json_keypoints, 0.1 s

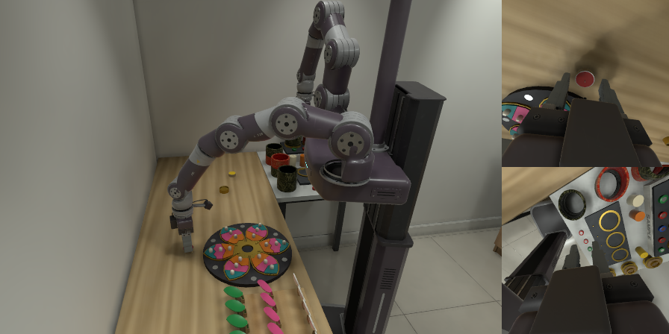R 142 -408 1102, 0 1 -100, 0 -100 -1, 26. L 546 110 839, -1 0 -100, 38 -93 -1, 56. Base. Camera 235 954 1574, 9 -89 -45, -99 -10 0
{"right": {"points": [142.0, -409.5, 1221.5, 141.7, -385.4, 1101.7, 141.7, -431.1, 1101.3]}, "left": {"points": [546.8, 109.9, 958.7, 560.4, 75.4, 838.5, 531.7, 145.4, 839.0]}, "base": [0.0, 0.0, 0.000]}

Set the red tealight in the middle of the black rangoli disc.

{"right": {"points": [142.3, -409.3, 1221.5, 142.0, -385.2, 1101.7, 142.0, -430.9, 1101.3]}, "left": {"points": [545.9, 109.2, 943.8, 559.3, 74.8, 823.6, 530.6, 144.7, 824.1]}, "base": [-0.1, 0.0, 0.000]}
